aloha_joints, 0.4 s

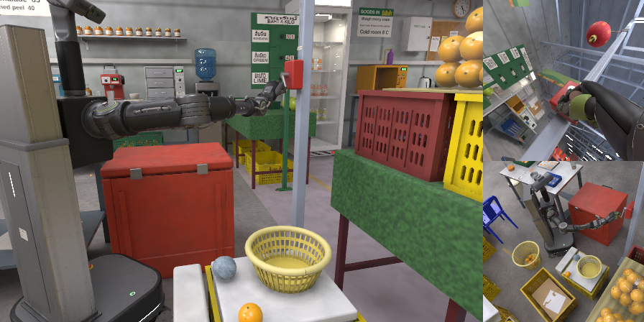R joints 115 71 60 72 -81 20 -7, 680 -409 921, 94 -8 -33, 34 9 94, 0, tips 24 54 110, 26 67 113, 7 64 115, -11 43 52, -26 43 54. Torso joints 495. Camera -467 -948 969, 82 52 -26, 53 -85 -1
[2.006, 1.235, 1.052, 1.261, -1.406, 0.355, -0.119, 0.00, 0.024, 0.054, 0.110, 0.026, 0.067, 0.113, 0.007, 0.064, 0.115, -0.011, 0.043, 0.052, -0.026, 0.043, 0.054, 0.495]

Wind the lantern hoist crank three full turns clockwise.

[1.913, 0.892, 1.065, 1.012, -1.111, 0.370, -0.290, 0.00, 0.018, 0.061, 0.106, 0.025, 0.065, 0.113, 0.007, 0.060, 0.113, -0.011, 0.044, 0.055, -0.026, 0.043, 0.054, 0.495]
